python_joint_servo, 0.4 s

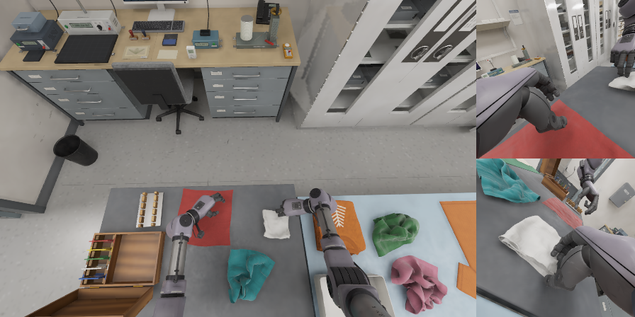R joints 5 12 64 60 -79 -109, 340 -241 820, 0 15 -99, 1 99 15, 40, tips 15 18 125, 23 73 127, 5 73 126, -11 40 66, -27 38 60. L joints -13 -4 92 54 -48 -51, 374 82 890, 8 -47 -88, -86 42 -30, 43, tips 15 -18 124, 23 -76 125, 5 -76 125, -11 -40 66, -27 -37 59. Torso joints 687. Base. Camera 220 -2 1777, 41 -1 -91, -3 -100 0
right.servo_j([0.081, 0.217, 1.114, 1.044, -1.381, -1.902])
right.gripper.move(0.040)
right.move_thumb(0.015, 0.018, 0.125)
right.move_index(0.023, 0.073, 0.127)
right.move_middle(0.005, 0.073, 0.126)
right.move_ring(-0.011, 0.040, 0.066)
right.move_little(-0.027, 0.038, 0.060)
left.servo_j([-0.233, -0.076, 1.600, 0.934, -0.832, -0.887])
left.gripper.move(0.043)
left.move_thumb(0.015, -0.018, 0.124)
left.move_index(0.023, -0.076, 0.125)
left.move_middle(0.005, -0.076, 0.125)
left.move_ring(-0.011, -0.040, 0.066)
left.move_little(-0.027, -0.037, 0.059)
torso.move(0.687)
base.move(0.000, 0.000, 0.000)

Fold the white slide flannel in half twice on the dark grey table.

right.servo_j([0.082, 0.217, 1.105, 1.049, -1.380, -1.908])
right.gripper.move(0.033)
right.move_thumb(0.015, 0.017, 0.124)
right.move_index(0.022, 0.064, 0.126)
right.move_middle(0.005, 0.065, 0.126)
left.servo_j([-0.233, -0.075, 1.601, 0.934, -0.833, -0.887])
left.move_index(0.024, -0.076, 0.125)
left.move_ring(-0.012, -0.040, 0.065)
